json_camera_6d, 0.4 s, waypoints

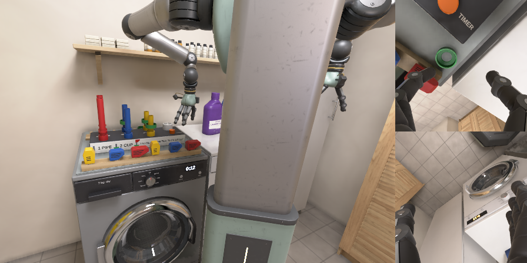R 564 -111 827, -6 95 30, -99 -10 11, 126, tips 0 -75 145, 23 74 147, 0 74 147, -23 74 147. L -48 -64 1026, -6 92 38, 43 -32 85, 70, tips 0 45 145, 23 -103 129, 0 -43 146, -23 -102 129. Base. Camera 409, 6 -95 -30
{"right": {"position": [0.564, -0.111, 0.827], "rotation": [-0.136, 0.288, -0.948, -0.989, -0.097, 0.112], "gripper": 0.126, "thumb": [0.000, -0.075, 0.145], "index": [0.023, 0.074, 0.147], "middle": [0.000, 0.074, 0.147], "ring": [-0.023, 0.074, 0.147]}, "left": {"position": [-0.048, -0.064, 1.026], "rotation": [-0.901, -0.210, 0.379, 0.430, -0.318, 0.845], "gripper": 0.070, "thumb": [0.000, 0.045, 0.145], "index": [0.023, -0.103, 0.129], "middle": [0.000, -0.043, 0.146], "ring": [-0.023, -0.102, 0.129]}, "base": [0.000, 0.000, 0.000]}

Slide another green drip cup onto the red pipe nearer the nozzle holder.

{"right": {"position": [0.564, -0.111, 0.826], "rotation": [-0.136, 0.288, -0.948, -0.989, -0.097, 0.112], "gripper": 0.126, "thumb": [0.000, -0.075, 0.145], "index": [0.023, 0.074, 0.147], "middle": [0.000, 0.074, 0.147], "ring": [-0.023, 0.074, 0.147]}, "left": {"position": [-0.099, -0.081, 1.042], "rotation": [-0.997, -0.072, -0.001, 0.032, -0.464, 0.885], "gripper": 0.071, "thumb": [0.000, 0.045, 0.145], "index": [0.023, -0.103, 0.129], "middle": [0.000, -0.043, 0.146], "ring": [-0.023, -0.102, 0.130]}, "base": [0.000, 0.000, 0.000]}
